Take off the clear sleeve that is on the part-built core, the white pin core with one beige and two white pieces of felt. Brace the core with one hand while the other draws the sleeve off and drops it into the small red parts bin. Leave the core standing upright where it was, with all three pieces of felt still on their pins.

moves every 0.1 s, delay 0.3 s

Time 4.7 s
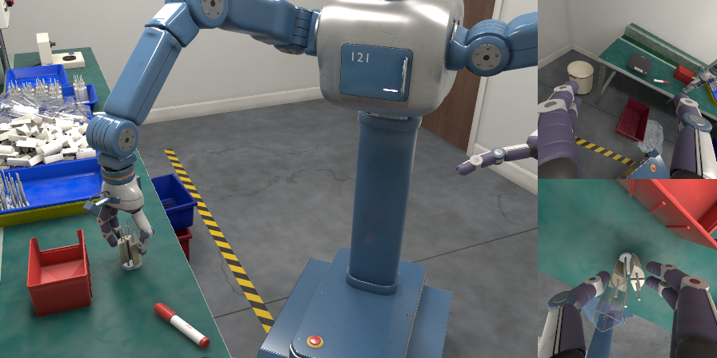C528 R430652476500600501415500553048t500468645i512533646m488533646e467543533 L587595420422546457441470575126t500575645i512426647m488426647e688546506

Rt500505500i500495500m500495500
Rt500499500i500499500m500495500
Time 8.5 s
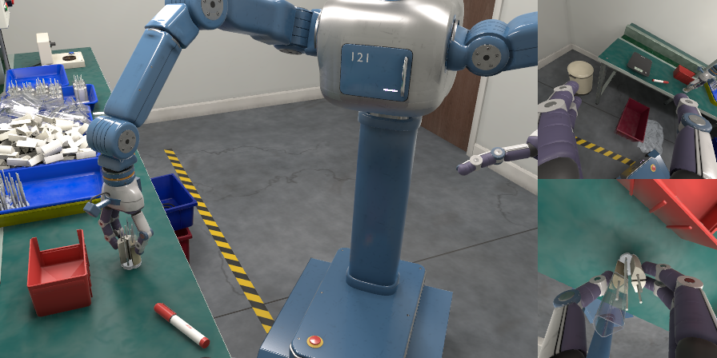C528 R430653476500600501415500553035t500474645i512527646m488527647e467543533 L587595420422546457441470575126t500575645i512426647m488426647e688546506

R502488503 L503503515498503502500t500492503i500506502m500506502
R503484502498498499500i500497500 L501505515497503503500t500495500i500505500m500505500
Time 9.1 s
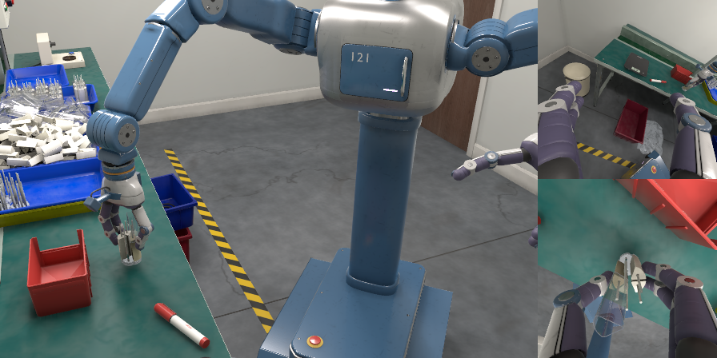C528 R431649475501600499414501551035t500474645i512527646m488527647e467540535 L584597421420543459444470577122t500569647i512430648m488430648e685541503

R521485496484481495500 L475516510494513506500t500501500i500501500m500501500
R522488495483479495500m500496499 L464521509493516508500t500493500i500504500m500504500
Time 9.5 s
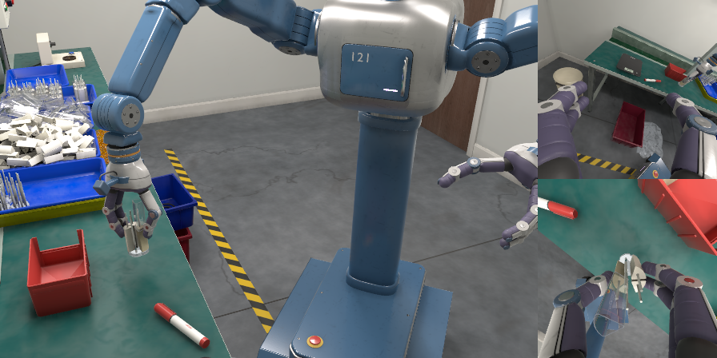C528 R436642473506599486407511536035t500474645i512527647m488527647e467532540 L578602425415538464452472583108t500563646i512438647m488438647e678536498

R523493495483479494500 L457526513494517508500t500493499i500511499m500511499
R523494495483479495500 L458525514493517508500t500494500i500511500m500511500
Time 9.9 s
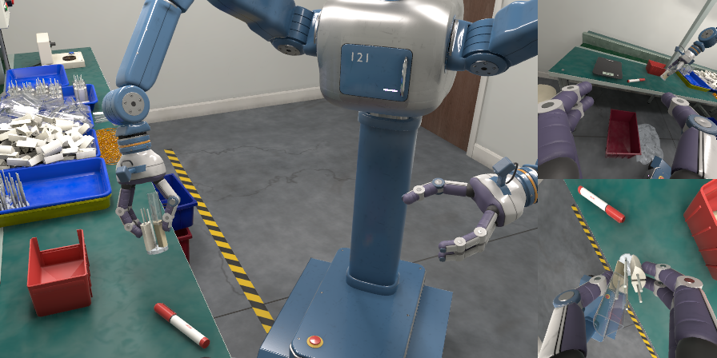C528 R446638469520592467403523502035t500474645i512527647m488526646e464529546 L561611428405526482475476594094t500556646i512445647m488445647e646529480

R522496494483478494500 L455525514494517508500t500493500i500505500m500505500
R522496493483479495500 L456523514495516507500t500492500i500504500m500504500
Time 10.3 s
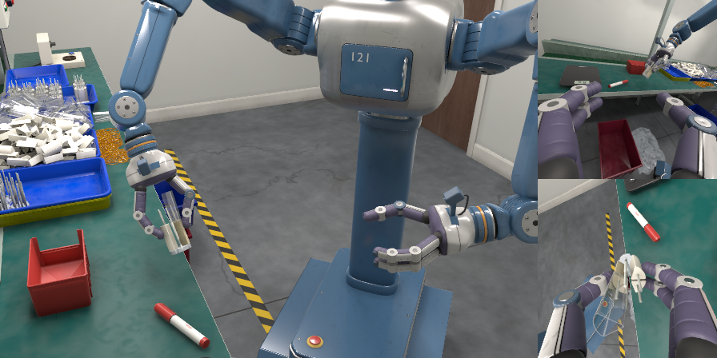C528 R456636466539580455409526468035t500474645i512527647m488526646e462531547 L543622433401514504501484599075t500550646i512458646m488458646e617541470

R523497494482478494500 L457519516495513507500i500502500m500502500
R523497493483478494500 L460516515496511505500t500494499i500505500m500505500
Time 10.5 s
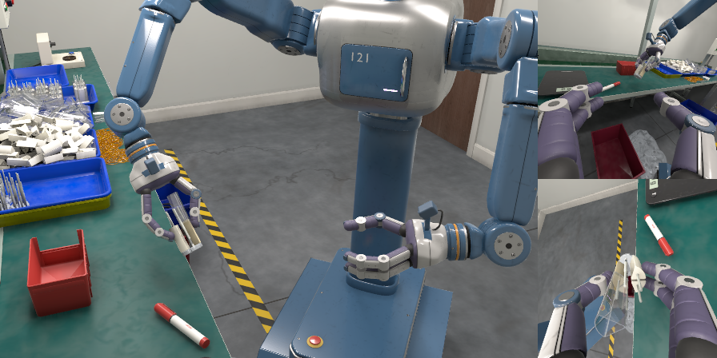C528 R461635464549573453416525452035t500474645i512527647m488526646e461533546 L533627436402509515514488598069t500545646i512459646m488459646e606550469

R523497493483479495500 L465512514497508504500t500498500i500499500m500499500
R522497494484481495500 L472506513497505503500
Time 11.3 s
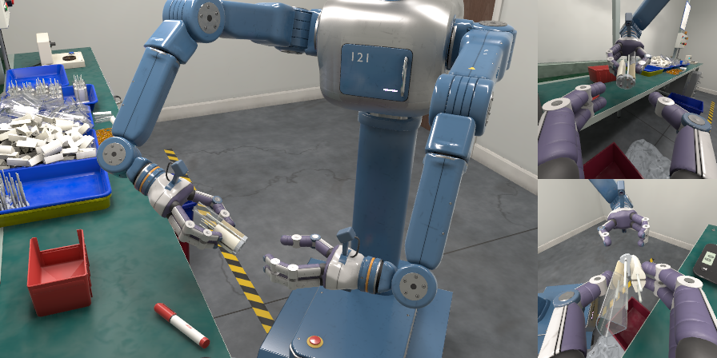C528 R479633457582544464459502409035t500474645i512527647m488526646e466550531 L505637446408500539539500592059t500539646i512462646m488462646e585575474

hold
hold
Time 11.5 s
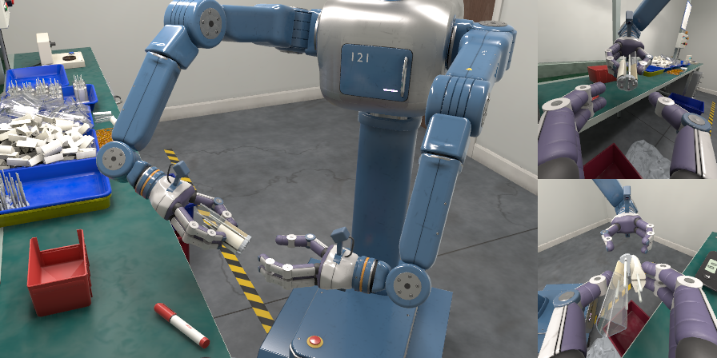C528 R480633457584542465461500408035t500474645i512527647m488526646e466552531 L503638446408500539539500592060t500539646i512462646m488462646e584576475

hold
R499499502
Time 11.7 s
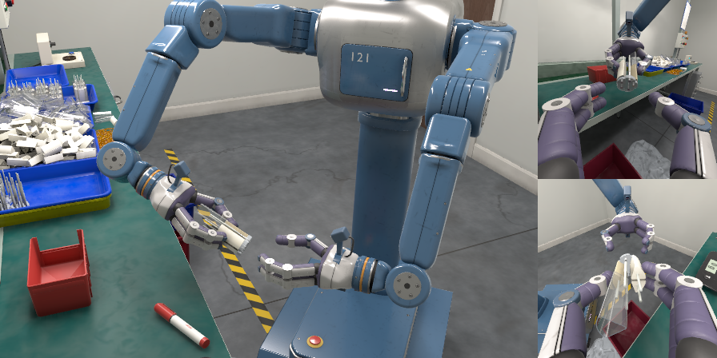C528 R480633457584542465461500408035t500474645i512527647m488526646e466552531 L503638446408500539539500592060t500539646i512462646m488462646e584576475

L502497504
hold
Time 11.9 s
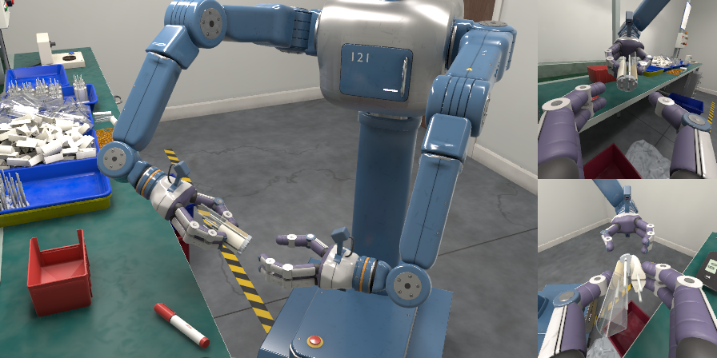C528 R480633457584542465461500408035t500474645i512527647m488526646e466552531 L504638446408500539539500592060t500539646i512462646m488462646e584576475

hold
hold
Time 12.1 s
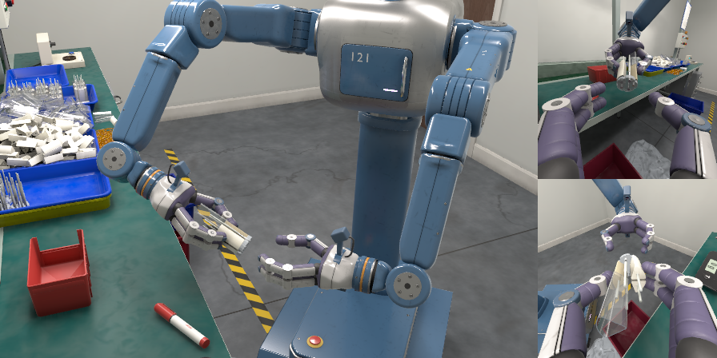C528 R480633457583542465461500408035t500474645i512527647m488526646e466552531 L503638446408500539539500592060t500539646i512462646m488462646e584576475

hold
hold
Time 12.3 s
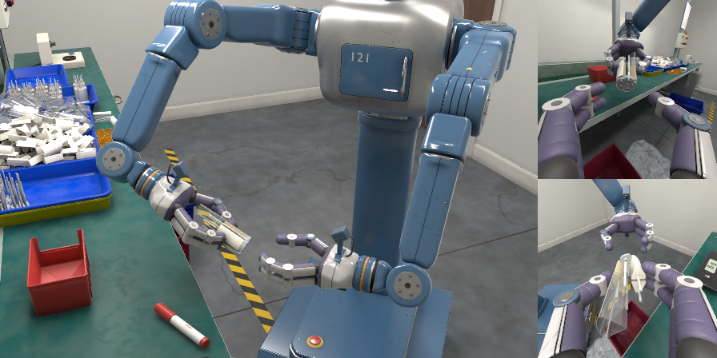C528 R479633457583542465461500408035t500474645i512527647m488526646e466552531 L504637446408500539539500592060t500539646i512462646m488462646e584575475

hold
hold
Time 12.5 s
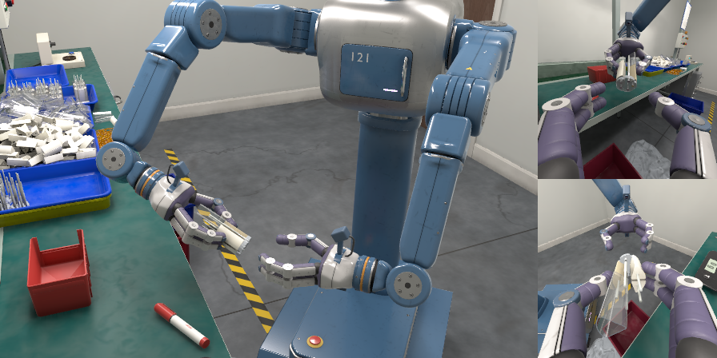C528 R479633457583542465461500408035t500474645i512527647m488526646e466552531 L504637446408500539539500592060t500539646i512462646m488462646e584575475

hold
hold
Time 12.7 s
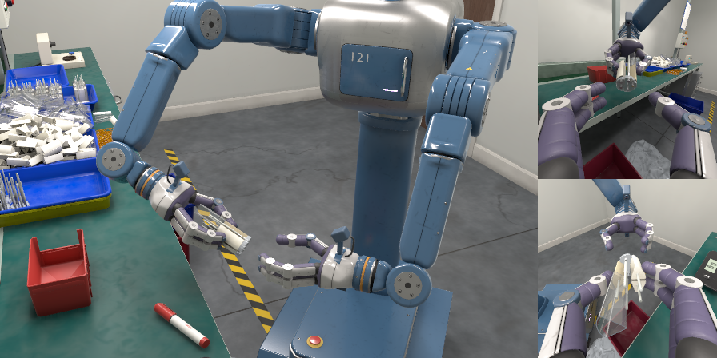C528 R479633457583542465461500408035t500474645i512527647m488526646e466552531 L504637446408500539539500592060t500539646i512462646m488462646e584575475

hold
hold
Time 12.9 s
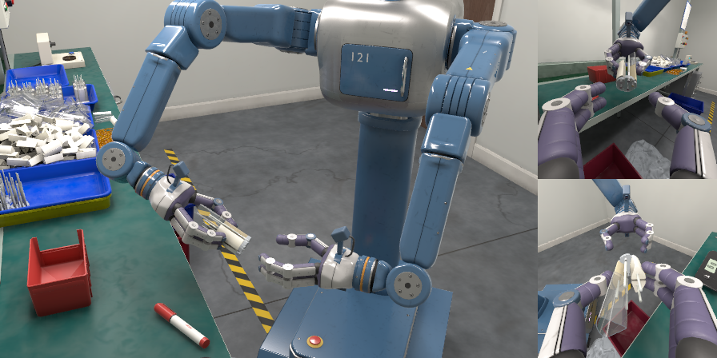C528 R479633457583542465461500408035t500474645i512527647m488526646e466552531 L504637446408500539539500592060t500539646i512462646m488462646e584575475

L495498506
L488498509t500499500i500501500m500501500
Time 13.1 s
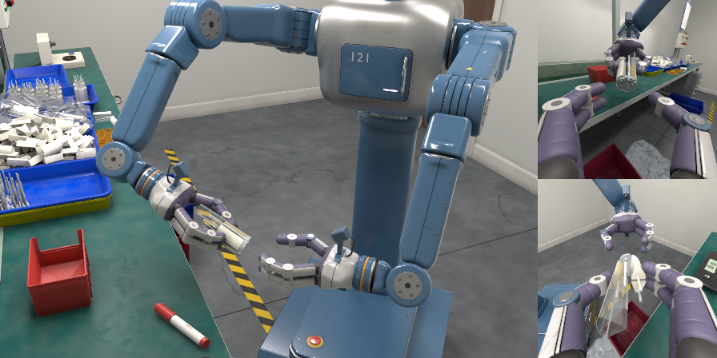C528 R479633457583542465461500408035t500474645i512527647m488526646e466552531 L504637446408500539539500592060t500539646i512462646m488462646e584575475

L482498512t500496499i500503500m500503500
L481497513t500496500i500504500m500504500
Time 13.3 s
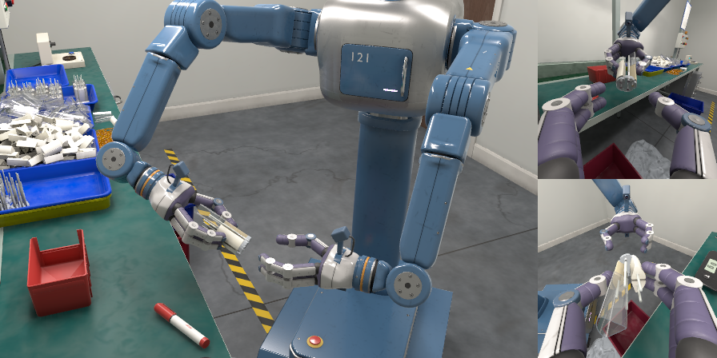C528 R479633457583542465461500408035t500474645i512527647m488526646e466552531 L504637446408500539539500592060t500539646i512462646m488462646e584575475

L481497513t500497500i500502500m500502500
L483498512t500496500i500504500m500504500
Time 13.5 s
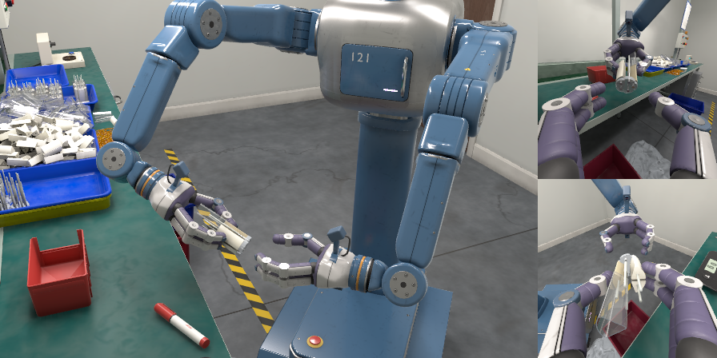C528 R479633457583542465461500408035t500474645i512527647m488526646e466552531 L501638447408500539539499592059t500539646i512462646m488462646e583576475

L488498510i500502500m500502500
L492497508t500496500i500504500m500504500
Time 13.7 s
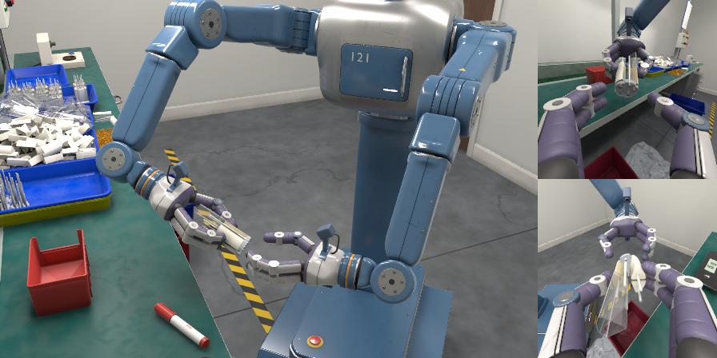C528 R479633457583542465461500408035t500474645i512527647m488526646e466552531 L497637449408500539539500592055t500536645i512464646m488464646e580576477

L497497507t500495500i500505500m500505500
L499498506t500495500i500505500m500505500
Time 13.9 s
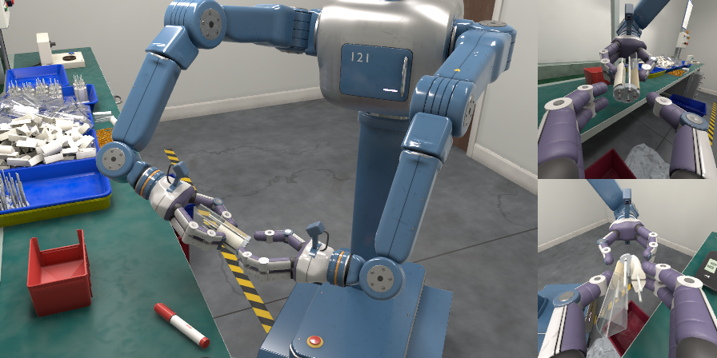C528 R479633457583542465461500408035t500474645i512527647m488526646e466552531 L493638451408500539539500592052t500535645i512465646m488465646e578577478

Lt500495500i500505500m500505500
L501497505t500495500i500505500m500505500
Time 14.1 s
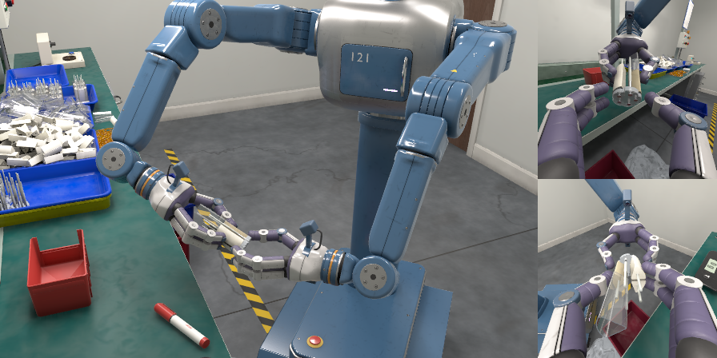C528 R479633457583542465461500408035t500474645i512527647m488526646e466552531 L491638452408500539539500592048t500533645i512467646m488467646e577578479

Lt500495500i500505500m500505500
Lt500501500i500501500m500505500
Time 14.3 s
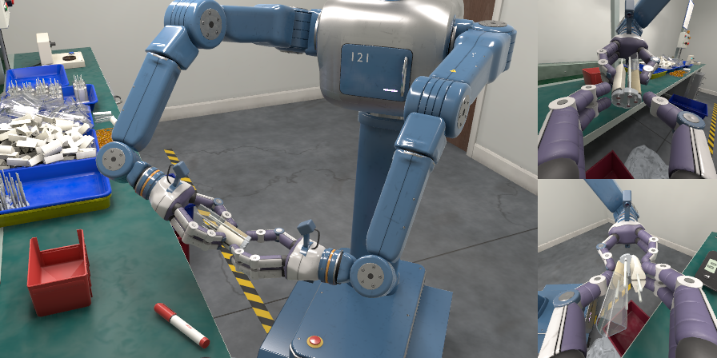C528 R479633457583542465461500408035t500474645i512527647m488526646e466552531 L490638452408500539539500592042t500529645i512470647m488470647e577578479

Lt500498500i500501500m500501500
Lt500495498i500504499m500502499
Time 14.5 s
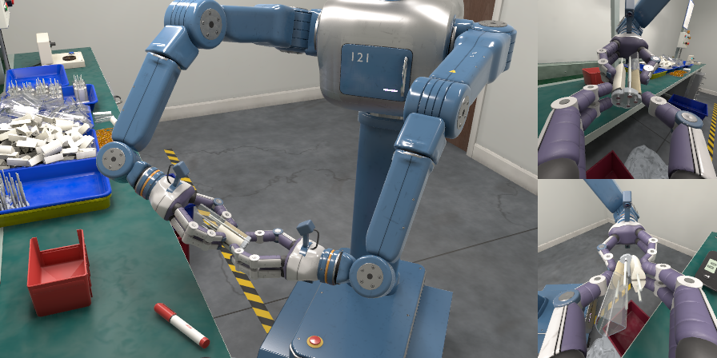C528 R479633457583542465461500408035t500474645i512527646m488527646e466552531 L490638452408500539539499592037t500527645i512472647m488473647e577578479

Lt500491498i500505499m500503499
Lt500492498m500504499
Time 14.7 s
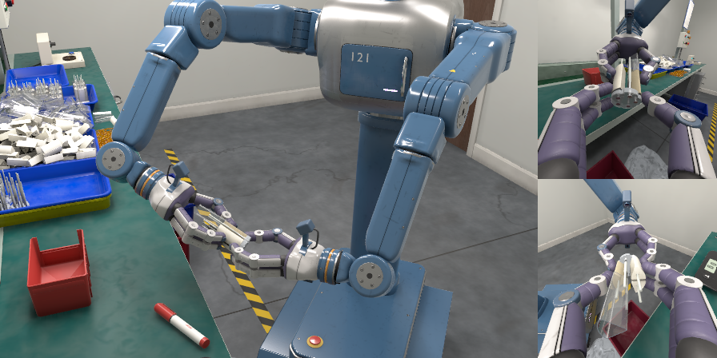C528 R479633457583542465461500408035t500474645i512527646m488526646e466552531 L490638452408500539539500592036t500527646i512473647m488474647e577578479

Li500506499m500505499
Rt500502500i500498500m500498500
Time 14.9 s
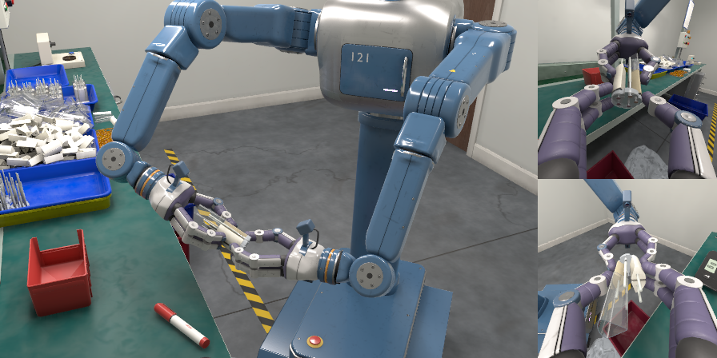C528 R479633457583542465461500408035t500474645i512527646m488526646e466552531 L490638452408500539539500592036t500527646i512473647m488475647e577578479

Rt500501500i500499500m500499500
Rt500498500i500502500m500502500
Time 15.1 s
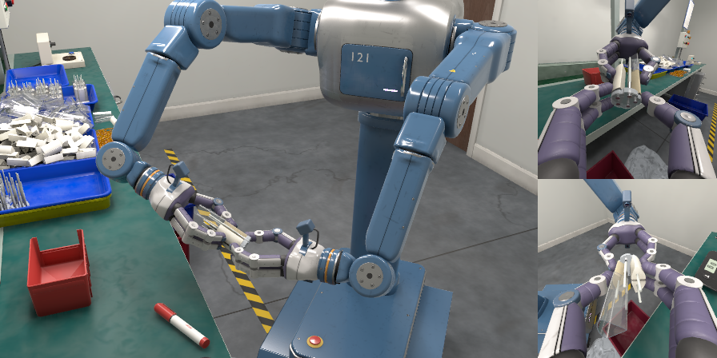C528 R479633457583542465461500408035t500474645i512527646m488526646e466552531 L490638452408500539539500592035t500526645i512473647m488474647e577578479

Rt500496500i500504500m500504500
hold
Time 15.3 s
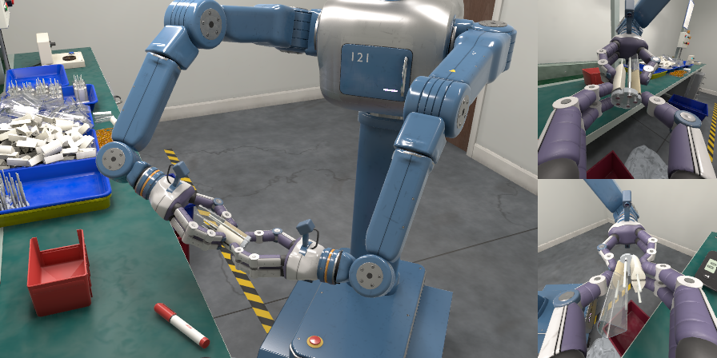C528 R479633457583542465461500408036t500474645i512527647m488527646e466552531 L490638452408500539539500592035t500526645i512473647m488475647e577578479

Rt500497500
Rt500498500
Rt500498500
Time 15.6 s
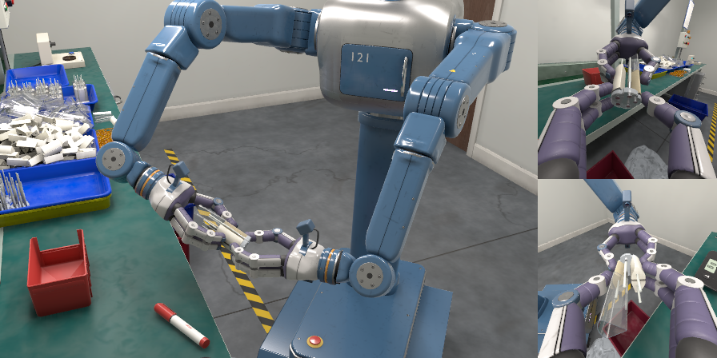C528 R479633457583542465461500408039t500472645i512529647m488528646e466552531 L490638452408500539539500592035t500526645i512473647m488475647e577578479

R498497503
R492494506
R487491509t500501500i500499500
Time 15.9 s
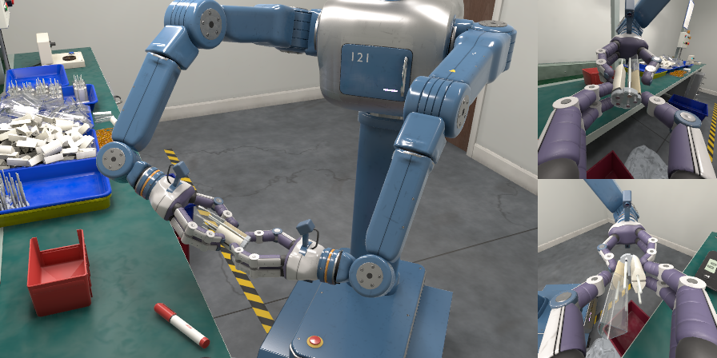C528 R479633457583542465461500408044t500469645i512531647m488530646e466552531 L490638452408500539539500592035t500526645i512473647m488475647e577578479

R482490511t500501500
R481490513m500499500
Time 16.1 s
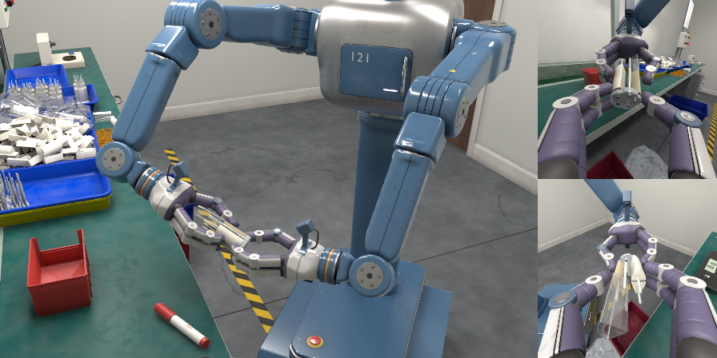C528 R479633457583542465461500408045t500469645i512531647m488530646e466552531 L490638452408500539539500592035t500526645i512473647m488475647e577578479

R481490514t500504499i500496499m500497499
R482491515t500501500i500499500m500500501
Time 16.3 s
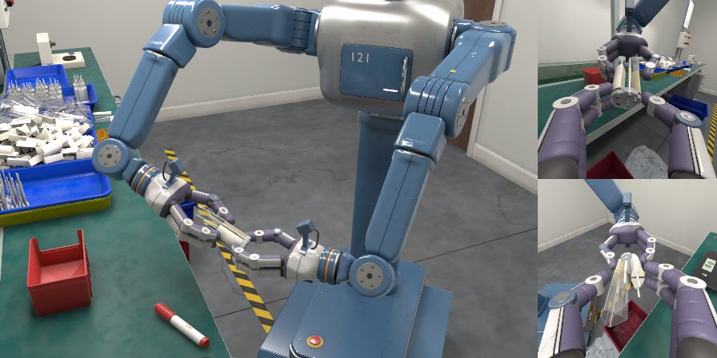C528 R477631458583542465461500408045t500468645i512531647m488530646e465551532 L490638452408500539539500592035t500526645i512473647m488475647e577578479

R486494515t500504500i500497500m500498500
R492497513t500500501i500500501m500500501
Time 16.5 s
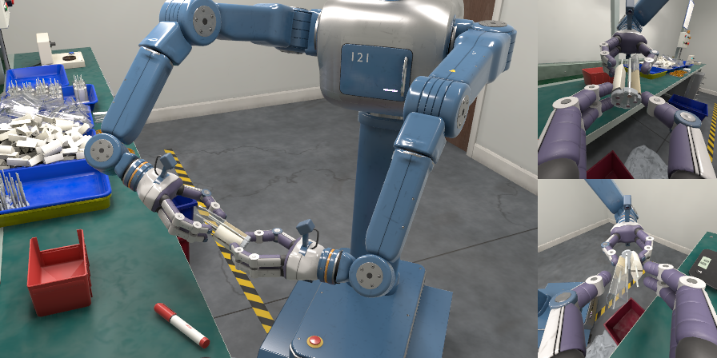C528 R473630460583542465461500408044t500469645i512530647m488530646e463551534 L490638452408500539539500592035t500526645i512473647m488475647e577578479

R497498508t500504499i500497499m500497499
Rt500499500i500499500m500498500
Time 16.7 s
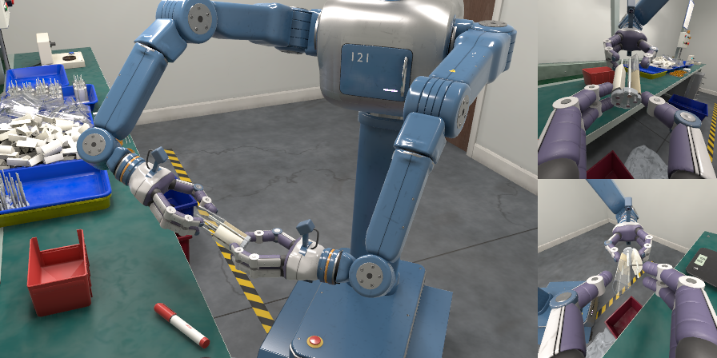C528 R469628463583542465461500408041t500471645i512528646m488529646e461551537 L490638452408500539539500592035t500526645i512473647m488475647e577578479

R500499503t500499500
Rt500499500
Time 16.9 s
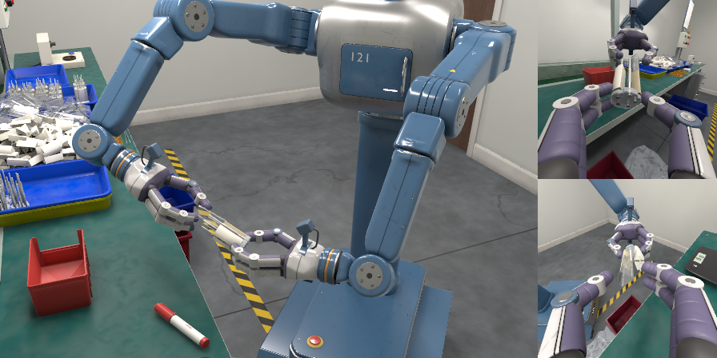C528 R467627465583542465461500408039t500472645i512528647m488529647e459550538 L490638452408500539539500592035t500526645i512473647m488475647e577578479

hold
R501499504498500499500t500504499i500497499m500497499
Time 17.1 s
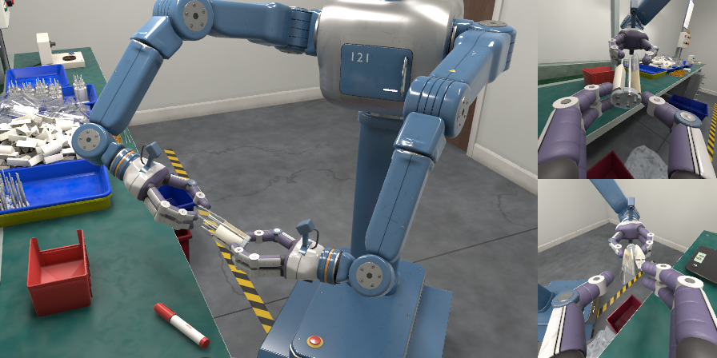C528 R466627465584542465461500408037t500473645i512527646m488528646e459550539 L490638452408500539539500592035t500526645i512473647m488475647e577578479

R501499504497500499500t500504500i500495500m500495500
R500499505496500499500
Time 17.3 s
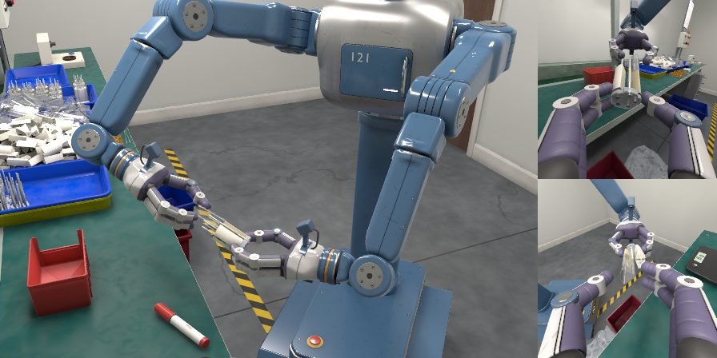C528 R466627465584542465461500408038t500472645i512527646m488527646e459550539 L490638452408500539539500592035t500526645i512473647m488475647e577578479

R500498505496500499500t500503501i500496501m500496501
R500498505496500499500t500504500i500496500m500496500
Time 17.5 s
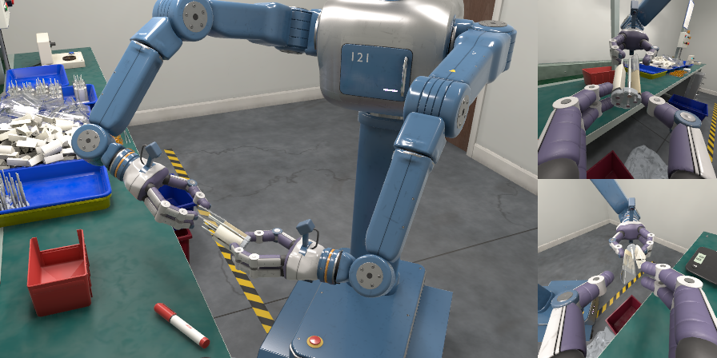C528 R466628466584541465462499408035t500474645i512526646m488526646e459550539 L490638452408500539539500592035t500526645i512473647m488475647e577578479

R500499504497500499500t500504500i500495500m500495500
R501499503t500505500i500495500m500495500
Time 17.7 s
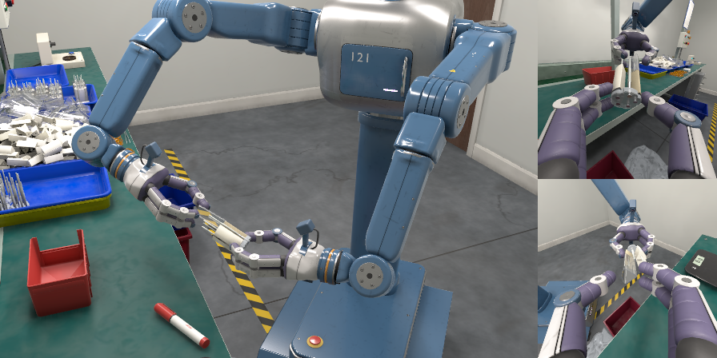C528 R466628466584539464462496408030t500476645i512523646m488523646e459551539 L490638452408500539539500592035t500526645i512473647m488475647e577578479

R502499502t500504500i500495500m500495500
R502499502t500504500i500495500m500495500
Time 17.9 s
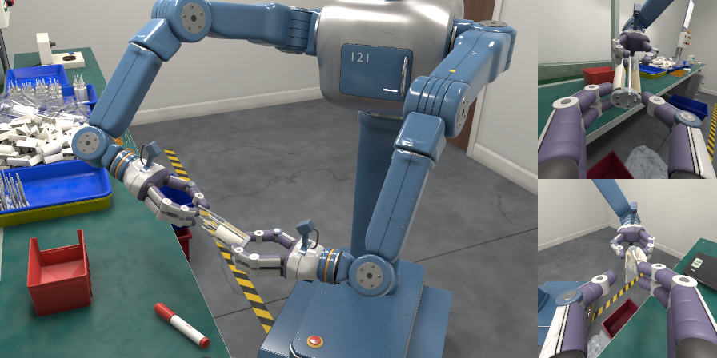C528 R466627467585538463462494408026t500478645i512521647m488521647e458551539 L490638452408500539539500592035t500526645i512473647m488475647e577578479

R502499502t500504500i500495500m500495500
R502500502t500504500i500495500m500495500
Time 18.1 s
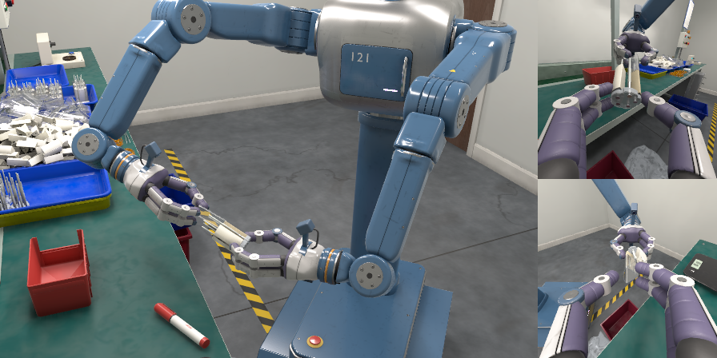C528 R466627467585537463462494408020t500481645i512518647m488518647e458552539 L490638452408500539539500592035t500526645i512473647m488475647e577578479

Rt500504500i500495500m500495500
Rt500504500i500495500m500495500
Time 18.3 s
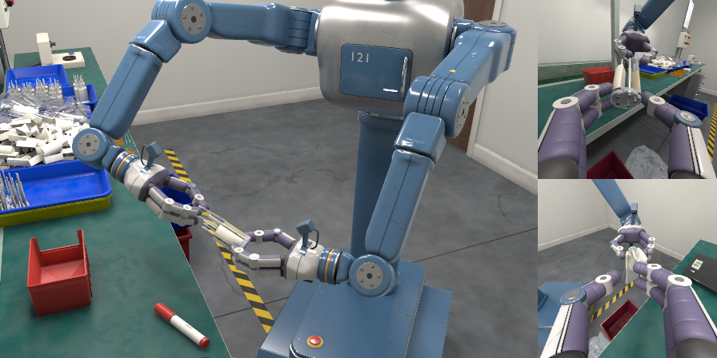C528 R467628466585537463462494408015t500483645i512515647m488515647e458552539 L490638452408500539539500592035t500526645i512473647m488475647e577578479

Rt500499500i500500499m500497500
R501498503t500503499i500497499m500498499
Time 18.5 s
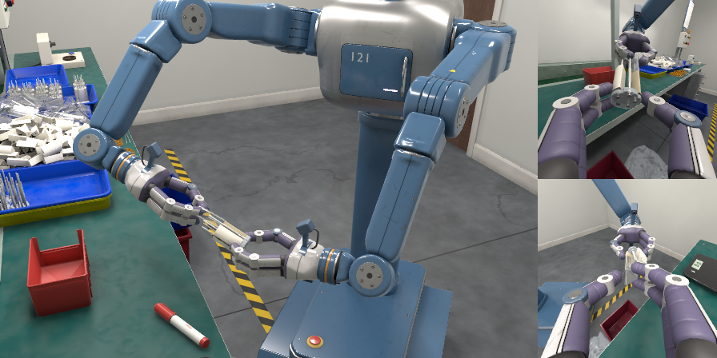C528 R467628466585537463462494408011t500485645i512513647m488513647e458552539 L490638452408500539539500592035t500526645i512473647m488475647e577578479

Rt500505498i500496498m500498498
Rt500506498m500497499
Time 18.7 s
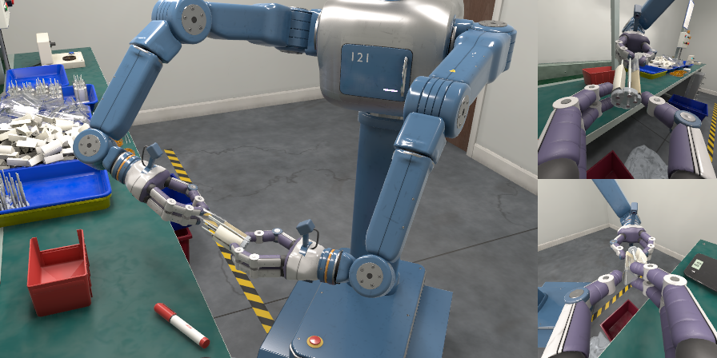C528 R467628466585537463462494408009t500485646i512511647m488511647e458552539 L490638452408500539539500592035t500526645i512473647m488475647e577578479

Rm500497499
hold
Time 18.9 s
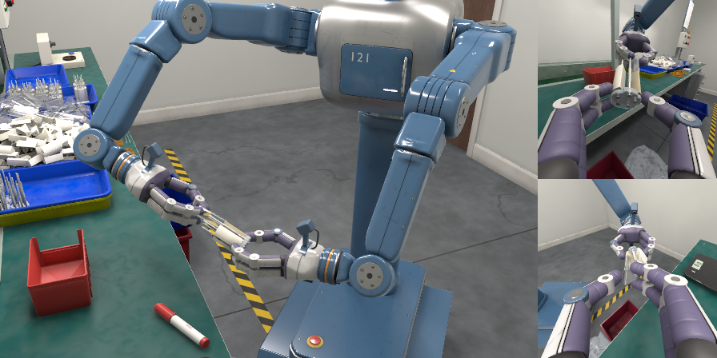C528 R467628466585537463462494408009t500485646i512511647m488511647e458552539 L490638452408500539539500592035t500526645i512473647m488475647e577578479

R496496505
R490493507
R486491509
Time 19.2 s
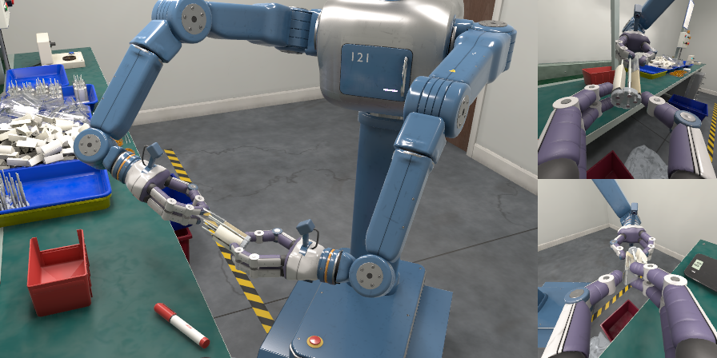C528 R467628466585537463462494408008t500486645i512511647m488511647e458552539 L490638452408500539539500592035t500526645i512473647m488475647e577578479

R485491510
R482489511
